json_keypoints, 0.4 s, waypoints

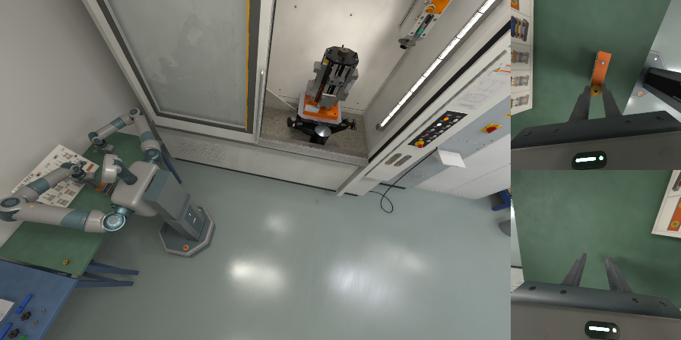R 581 -318 78, 0 0 -100, 100 -1 0, 46. L 503 -15 137, 0 0 -100, -93 -37 0, 26. Base. Camera -731 395 1460, 5 -52 -85, -98 -18 5
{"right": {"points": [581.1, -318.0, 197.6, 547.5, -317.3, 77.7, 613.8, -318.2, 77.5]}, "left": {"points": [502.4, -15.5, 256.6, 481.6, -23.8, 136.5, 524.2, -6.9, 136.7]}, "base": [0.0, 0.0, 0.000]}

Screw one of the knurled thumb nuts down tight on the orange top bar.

{"right": {"points": [581.1, -318.3, 197.6, 547.5, -317.6, 77.7, 613.8, -318.6, 77.5]}, "left": {"points": [502.5, -15.6, 255.9, 489.1, -5.7, 135.8, 516.3, -25.8, 135.9]}}
